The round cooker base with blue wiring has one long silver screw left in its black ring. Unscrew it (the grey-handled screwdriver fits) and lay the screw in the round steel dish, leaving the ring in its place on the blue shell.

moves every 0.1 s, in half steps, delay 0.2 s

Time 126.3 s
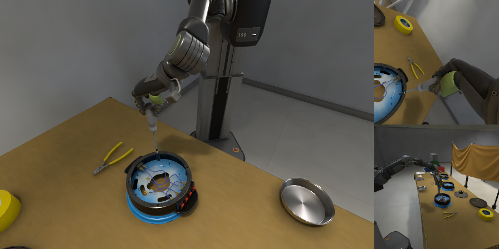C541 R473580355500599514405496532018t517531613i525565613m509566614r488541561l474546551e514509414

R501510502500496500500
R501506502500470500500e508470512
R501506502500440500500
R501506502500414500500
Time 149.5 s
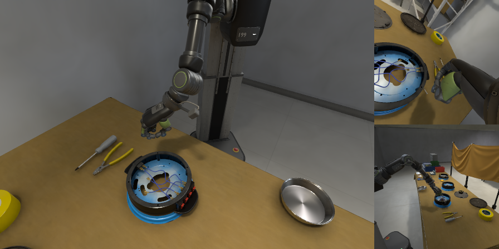C541 R474609356500600500402500481000t518542596i522556595m506550566r488547559l475544555e513507415

hold
hold
hold
hold
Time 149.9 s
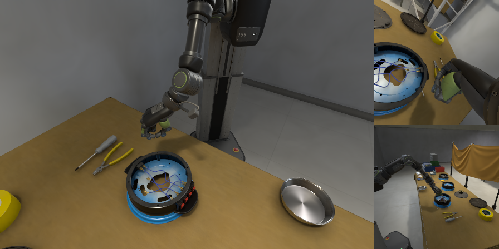C541 R474609356500600500402500481000t518542596i523556595m506550566r488547559l475544555e513507415

hold
hold
hold
hold
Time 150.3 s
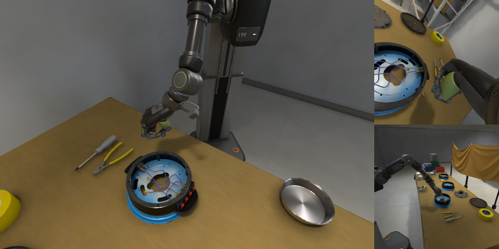C541 R474609356500600500402500481000t518542596i523556595m506550566r488547559l475544555e513507415

R492508514497510499500i500499500
R485520529493520500500t500497500i499503501m500500502r500500501l500500501
R476532541490530499500t500493501i499509502r500499503
R474538545490534499500t500492501i498511502m500501503l500500501
R476552544493534500500m500500502r500499503l500500501
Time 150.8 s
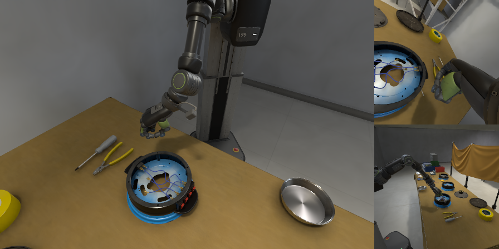C541 R472611359500600498401500487000t518542596i522557595m506550566r488547560l475544555e513507415

R480566536493526500500m500500502r500500502l499500502
R490576521496516500500
R495580508t500499500m500500502e505568482
R500572500l500500501e506570484
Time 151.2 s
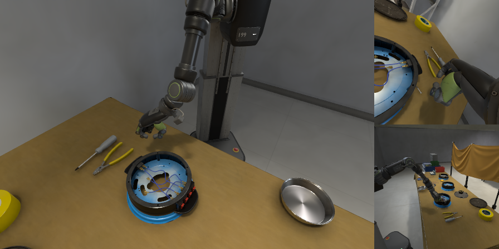C541 R468621366499600492400500509008t518534597i521567597m506550569r488546563l474544557e513514412

R503562498
R503546498
R502534499
R502518499
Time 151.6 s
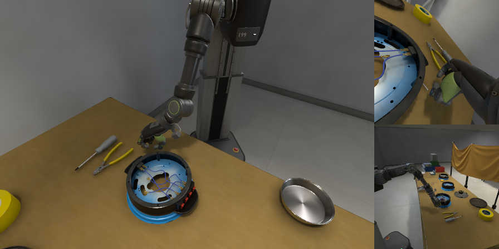C541 R467636367499600492401500512009t518533597i521568597m506550571r488546564l474544558e514527409

hold
hold
hold
hold
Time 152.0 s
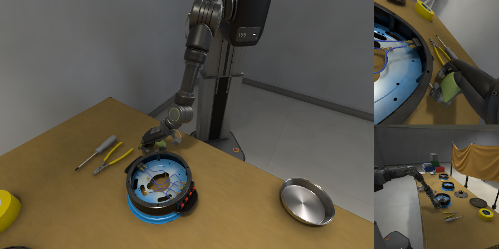C541 R467641366499600492401500512009t518533597i521568597m506550571r488546564l474544558e513532409

hold
R503496501
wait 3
R501500502
R501504502
R502508499
R502508499
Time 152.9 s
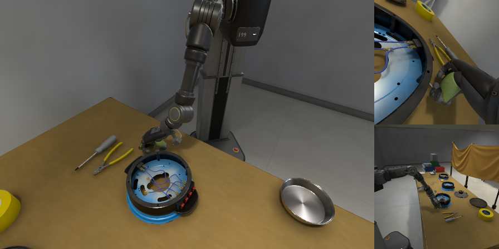C541 R467641366499600492401500511009t518533597i521568597m506550571r488546564l474544558e514532409

R502510499
R502510499
R502510499
R502510499
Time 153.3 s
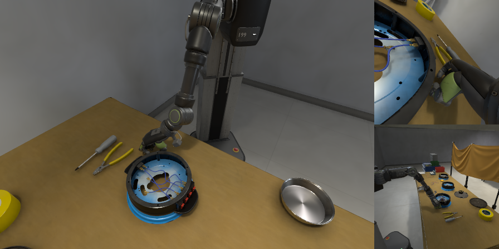C541 R467643366499600492401500511009t518533597i521568597m506550571r488546564l474544558e513534409

R502510499
R502510499
R501508502
R501508502
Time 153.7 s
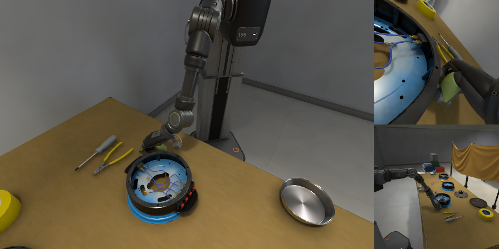C541 R467645365499600492401500512009t518533597i521568597m506550571r488546564l474544558e513537409

R501506502
R501506502
R501498502
hold
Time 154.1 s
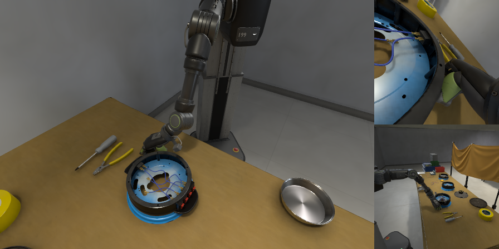C541 R467647365499600492401500512009t518533597i521568597m506550571r488546564l474544558e513539409

hold
hold
Rt500500501
hold
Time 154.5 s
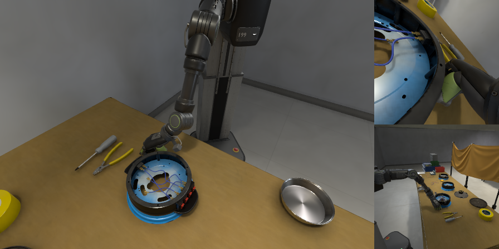C541 R467647365499600492401500512009t518533597i521568597m506550571r488546564l474544558e513539409

hold
Rt500504500i501495499
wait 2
Rt500502500i500496499
Ri500496499
Rt500501500i501496499
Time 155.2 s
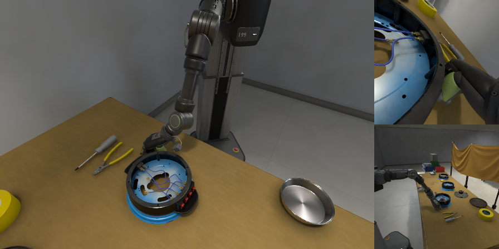C541 R467647365499600492401500511004t518537597i522563596m506550571r488546564l474544558e513539409

Rt500504500i501496499
Ri501496499
Rt500504500i500497500
Rt500500499i500500501
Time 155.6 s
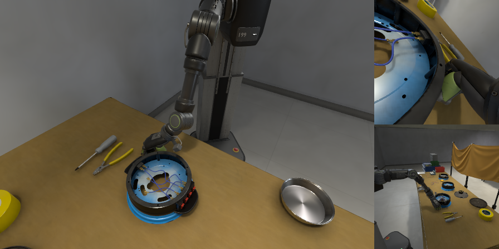C541 R467647365499600492401500511000t519538597i522559595m506550571r488546564l474544558e513539409

R501500502t500503498i500498499m500500498r500500498l500500499
Rm500499497l501500498
Rt500504499i500498499r500500497
Rm500500497l501500498
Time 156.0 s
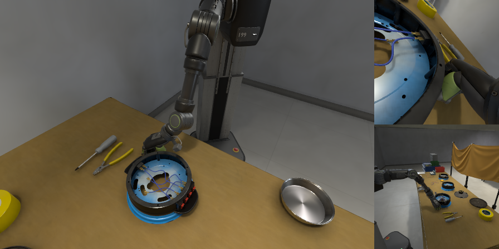C541 R467647365499600492401500511000t519541597i523556595m506550571r488546564l474544558e513539409

Rm500500497r500500498l500500498
Ri501497499r500500498l500500498
Rm500500497r500500498l500500498
Rr500500498l500500498
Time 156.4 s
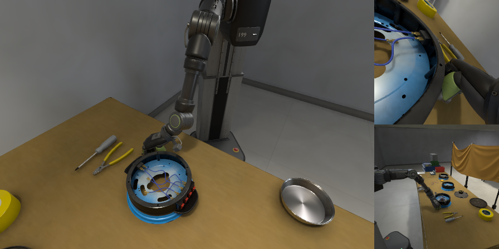C541 R467647365499600491401500511000t518542597i523556594m507550567r488546561l475544556e513539409

Rm500500498r500500498
hold
Rm500500499r500501499l500501499
Rr500501499
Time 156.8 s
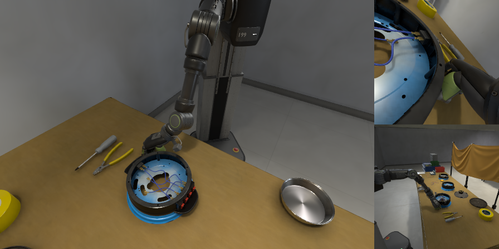C541 R467647365499600491401500512000t518542597i523555595m507550563r488546558l475544553e513539409

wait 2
R501498502
R502494503
R502488503t501504498
R502484503
R499480503t501503499
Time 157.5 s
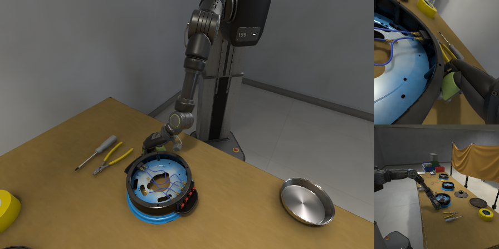C541 R467647365499600492401500512000t518543597i523555595m507550563r488547557l474545552e513538409

R500480504t501503498
R500480504t501504498
R502480503
R499478503
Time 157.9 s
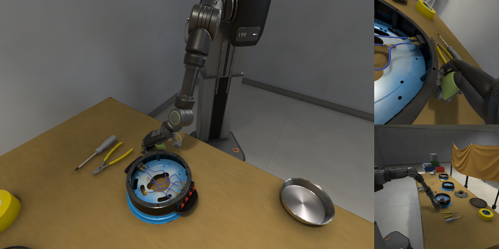C541 R467644365499600491401500511000t519543597i523555595m507550563r488547557l474545552e513535409

R499478503
R500486504t500502499i499499499
Rm500500501r500500501l500500501
Rm500500502
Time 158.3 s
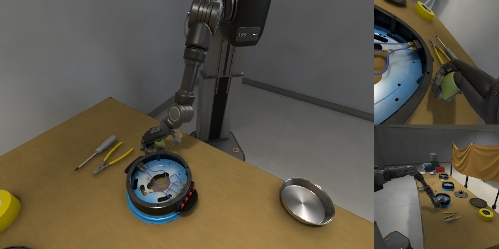C541 R467639366499600491401500511000t519543597i523556595m507550563r488547557l474545552e513531409

Rr500500502
Rm500500502l500500501
R499496506502502499500t500501499i500499499
R495496515508504497500t500496500i499504501m500500502r500500502l500499502
R492496521512506497500t500491501i498510502m500500504l500499503
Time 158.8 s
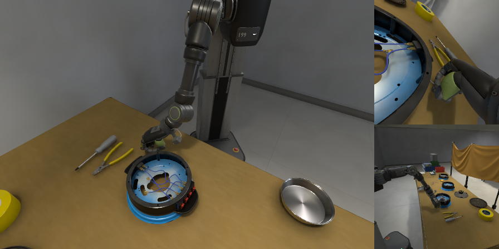C541 R467639366499600492401500511000t518543597i522556595m507550565r488547558l474545553e513530409

R494496520513506499500t500490501i498511502m500500504r500499504l500499504
R497496514509506499500i499508501m500500504
hold
R500498504r500500501
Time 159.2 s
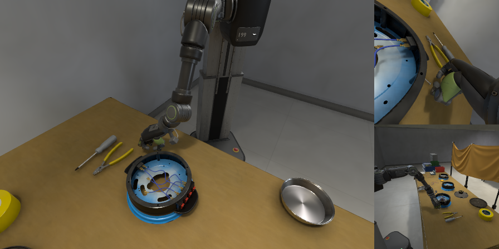C541 R466639369500600499401500515007t518535597i521566597m507550569r488546562l474544557e510530410

hold
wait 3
R502502499499506498500
R502508499498514497500
R502510499498518494500
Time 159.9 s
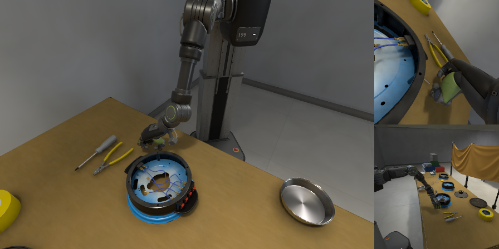C541 R466639370500600500401500516010t518532598i521568597m507550571r488546563l474544558e509530410

R502510499500518496500
R502510499
R501512502
R501510502
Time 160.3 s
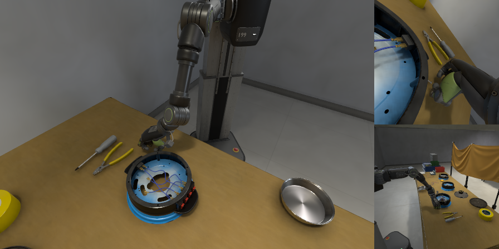C541 R466641370503600499403503525010t518532598i521568597m507550571r488546563l474544558e507534410

R501510502
R501510502
R501510502
R501510502
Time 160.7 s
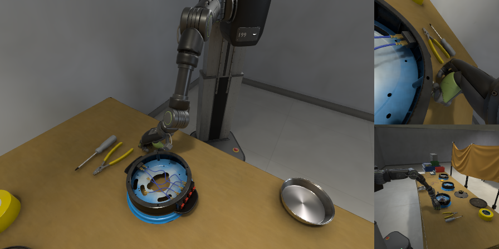C541 R466643369503600499404503528010t518532598i521568597m507550571r488546563l474544558e507537411

R503510501
R501508502
R501506502
R501506502
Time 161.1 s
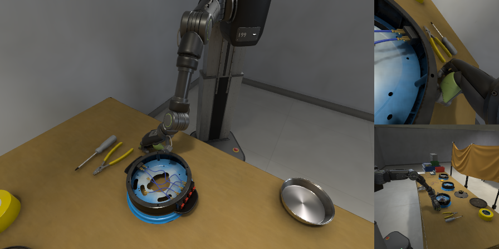C541 R466646369503600499404504528010t518532598i521568597m507550571r488546563l474544558e507539411

R502506503
R501498502
hold
hold
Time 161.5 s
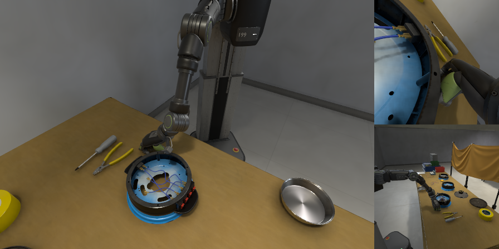C541 R466647369503600499404503528010t518533597i521568597m507550571r488546563l474544558e507541411

hold
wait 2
Rt500503500i500497500
Rt500505500i500495500
hold
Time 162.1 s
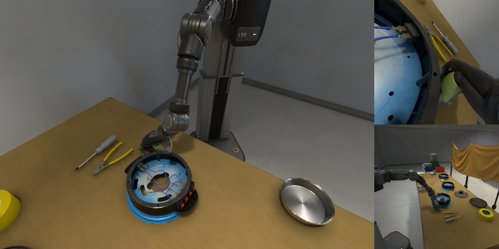C541 R466647369503600499404504528010t518533597i521568597m507550571r488546563l474544558e507540411

Ri501495499
Ri501495499
Rt500501500i501495499
Rt500502500i501495499
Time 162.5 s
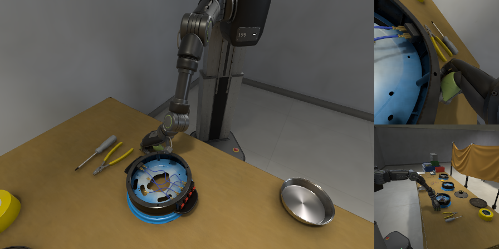C541 R466647369503600499404504528002t518537597i521562597m507550571r488546563l474544558e507540411

Rt500504500
Rt500504500
Rt500501499i500498498m500500499
R502500503t501502498i501496497m500500498r500500498l500500498
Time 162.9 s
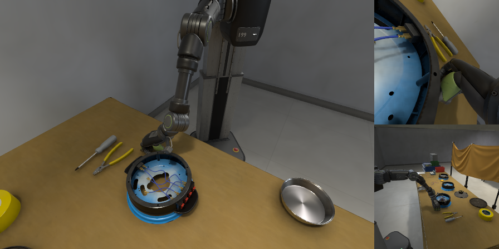C541 R466647369503600499404504528000t518539597i522558596m507550571r488546563l474544558e507540411

Rm500499497
Rt501503499r500500498
R503500501m500500497r500500498l501500498
Rt500502500i499497499m500500497r500500498
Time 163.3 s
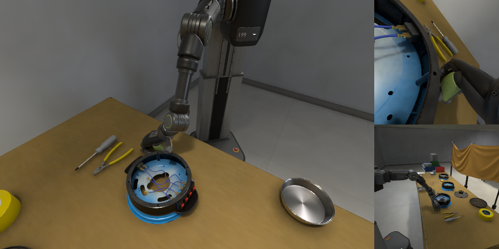C541 R466647370503600499404503528000t519539597i523558596m507549569r488546562l474544556e507540411

Rr500500498l500500498
Rm500501499r500501498
Ri501497498l499501499
Rt501502499
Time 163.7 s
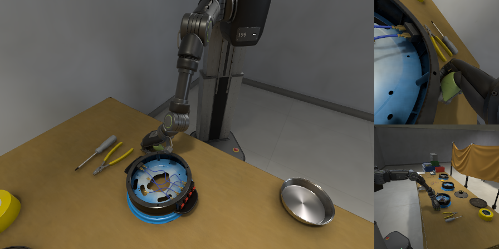C541 R466647369503600499404503528000t518539597i522558596m507549565r488546559l475544554e507540411

Rm500500499
Rt501503499i501496498r500500499
Rm500500498l500500499
Rr500500499
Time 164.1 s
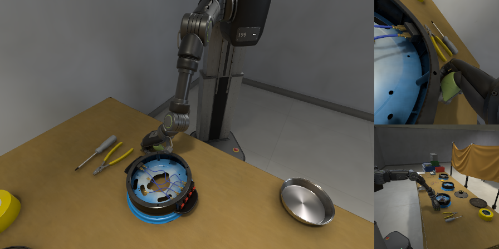C541 R466647369503600499404504528000t519539597i523558596m507550565r488547558l474545553e507540411

Ri500496497r500500499
hold
hold
R501496502
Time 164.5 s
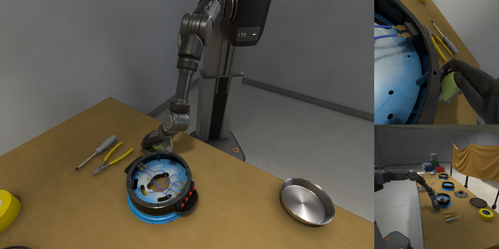C541 R466647369503600499404504528000t519539597i523558596m507550563r488547557l474545553e507540411

R501492502
R499488503t500502499
R500484504i500498499
R500482504t500502499m500500501r500500501l500500501
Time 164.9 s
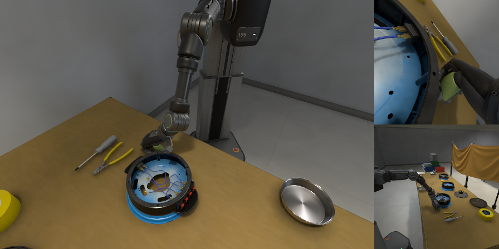C541 R466646369503600499404504528000t519540597i523556594m507550563r488547557l474545552e507540411

R500480504m500500502
R500478504i500499500r500500501
R500478504t500502499
R499478503t500503499i500498499
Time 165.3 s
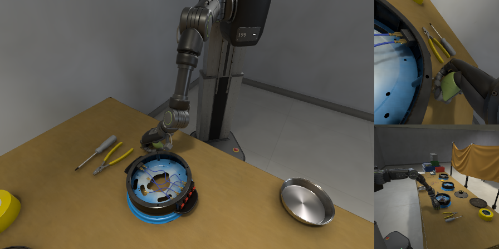C541 R466644370503600499404504528000t519541596i523555594m507550564r488547558l474545553e507536411

R500478504m500500499
R500478504t500502500i500499500r500500499l500500499
R502480503r499500500l501500500
R502486503m500500501
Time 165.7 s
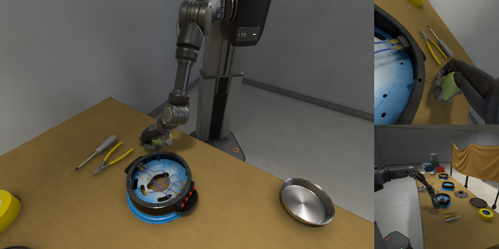C541 R466639370503600499404504528000t519541597i523555594m507550564r488547558l474545553e506532411

Ri500499499r500500501l500500501
Rl500500501
hold
hold
R494508499498494494500i500500499m500500501r500500501
